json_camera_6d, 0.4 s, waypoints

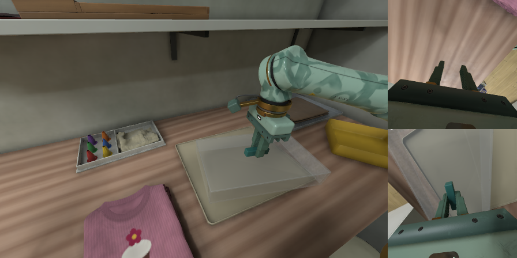R 175 57 419, 0 81 58, -17 -58 80, 16. L -378 217 199, 0 81 59, 60 47 -65, 38. Base. Head -26 35. Camera 418, 0 -81 -58
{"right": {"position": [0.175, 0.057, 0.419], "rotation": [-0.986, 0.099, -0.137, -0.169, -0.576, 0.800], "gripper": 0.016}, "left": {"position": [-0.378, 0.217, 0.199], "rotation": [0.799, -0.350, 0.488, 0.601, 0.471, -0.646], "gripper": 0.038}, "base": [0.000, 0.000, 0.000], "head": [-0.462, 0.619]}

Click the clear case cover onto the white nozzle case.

{"right": {"position": [0.170, 0.060, 0.405], "rotation": [-0.991, 0.077, -0.108, -0.133, -0.572, 0.809], "gripper": 0.000}, "left": {"position": [-0.378, 0.217, 0.199], "rotation": [0.799, -0.350, 0.488, 0.601, 0.471, -0.646], "gripper": 0.038}, "base": [0.000, 0.000, 0.000], "head": [-0.460, 0.620]}
